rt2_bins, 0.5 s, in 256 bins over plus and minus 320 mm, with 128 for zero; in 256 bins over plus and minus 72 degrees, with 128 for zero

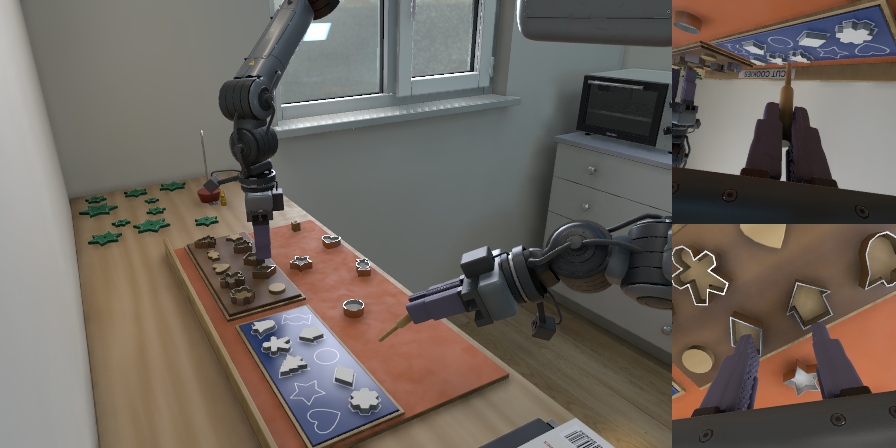R 436 -396 66, 0 0 -100, -36 -93 0, 47. L 376 25 131, 60 -64 -47, 73 69 -1, 11. Base. Camera 744 485 499, -44 -81 -39, -88 48 -3

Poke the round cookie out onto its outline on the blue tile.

0 111 178 128 128 128 122 128 128 128 128 128 128 128 255 128 128 128
